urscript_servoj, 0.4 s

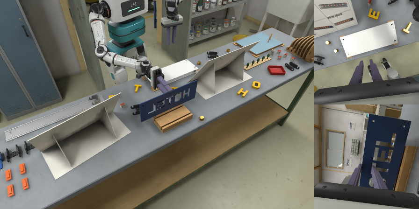R joints 56 29 -58 63 -31 -39 1, 818 -318 170, 97 -22 -3, -3 2 -100, 37. L joints 105 11 -89 73 -77 97 -136, 498 21 208, 0 0 -100, -34 -94 0, 24. Torso joints 381. Base. Camera 1386 -936 940, -51 48 -71, 69 73 -1
servoj([0.9858, 0.5048, -1.0108, 1.0951, -0.5397, -0.6768, 0.0146]) # right
rq_move(181) # right
servoj([1.8261, 0.1854, -1.5556, 1.2811, -1.3463, 1.6999, -2.3770]) # left
rq_move(206) # left
set_torso([0.381])
set_base([0.000, 0.000, 0.0000])

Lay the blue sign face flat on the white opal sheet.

servoj([1.1149, 0.6148, -1.0203, 1.4798, 0.1421, -1.1264, -0.4542]) # right
rq_move(205) # right
servoj([1.8264, 0.1863, -1.5555, 1.2839, -1.3465, 1.6994, -2.3753]) # left
set_base([0.000, 0.000, 0.0001])
